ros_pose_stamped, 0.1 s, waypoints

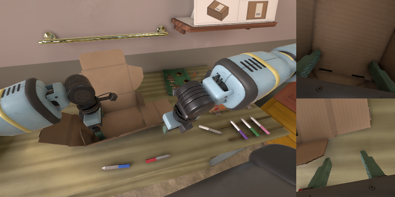R 402 -185 36, 18 1 -98, 7 -100 0, 62. L 514 99 15, 0 0 -100, -100 -4 0, 105. Base. Head -17 46. Camera 224 -24 432, 67 -20 -72, -29 -96 0
right_pose: {position: {x: 0.4022, y: -0.1846, z: 0.0360}, orientation: {x: -0.995, y: -0.035, z: -0.089, w: 0.001}}
right_gripper: {position: 0.0620}
left_pose: {position: {x: 0.5143, y: 0.0993, z: 0.0148}, orientation: {x: 0.720, y: -0.694, z: 0.001, w: 0.001}}
left_gripper: {position: 0.1049}
base: {forward: 0.0000, left: 0.0000, turn_left: 0.000}
head: {pan: -0.298, tilt: 0.802}

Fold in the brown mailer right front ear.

right_pose: {position: {x: 0.4062, y: -0.1643, z: 0.0290}, orientation: {x: -0.995, y: -0.048, z: -0.083, w: 0.001}}
left_pose: {position: {x: 0.5143, y: 0.0993, z: 0.0004}, orientation: {x: 0.720, y: -0.694, z: 0.001, w: 0.002}}
left_gripper: {position: 0.1052}
base: {forward: -0.0001, left: 0.0001, turn_left: 0.000}
head: {pan: -0.300, tilt: 0.798}
